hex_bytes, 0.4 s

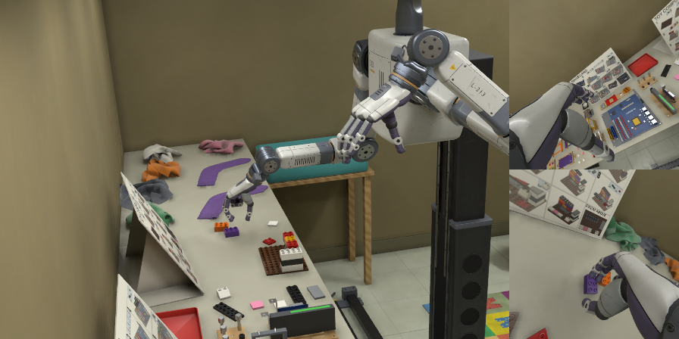R -111 870 1964, 0 100 -1, -98 0 18, 38, tips 15 20 124, 23 73 125, 6 74 125, -10 40 66, -21 39 60. L 203 411 1206, 0 100 0, 99 0 17, 96, tips 15 12 123, 21 -106 124, 4 -106 125, -13 -107 122, -28 -104 102. Base. Camera 948, -2 34 94, 100 7 0

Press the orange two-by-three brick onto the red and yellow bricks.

76A8EA839813805BAB990800800800800800800800800800800800800800800800800800800800800800000800800800800800800800800800800800800800800800800800800
